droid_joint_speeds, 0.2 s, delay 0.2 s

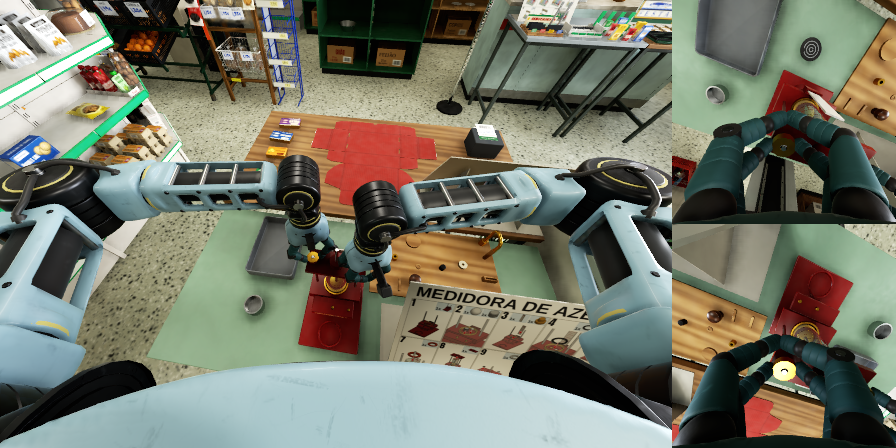R joints 81 35 -94 130 -101 88 172, 309 -66 253, 0 0 -100, -23 97 0, 0, tips 18 -8 127, 19 3 125, -19 18 130, -19 -18 131. L joints 82 31 -93 117 -99 87 10, 365 51 252, 0 0 -100, 22 -97 0, 0, tips 19 8 127, 19 -3 125, -19 -18 131, -19 18 131. Torso joints 801. Base. Camera 125 -2 728, 55 -1 -84, -2 -100 0

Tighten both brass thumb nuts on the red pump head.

[0.05, 0.06, -0.04, 0.01, 0.03, -0.04, -0.96, 0.71, 0.000, -0.056, 0.012, 0.000, 0.080, 0.017, 0.000, 0.082, 0.025, 0.000, -0.087, 0.020, -0.04, 0.06, 0.03, 0.09, -0.07, 0.03, 0.94, 0.70, 0.000, 0.061, 0.013, 0.000, -0.080, 0.017, 0.000, -0.091, 0.020, 0.000, 0.093, 0.020, 0.000, 0.000, 0.000, 0.00]
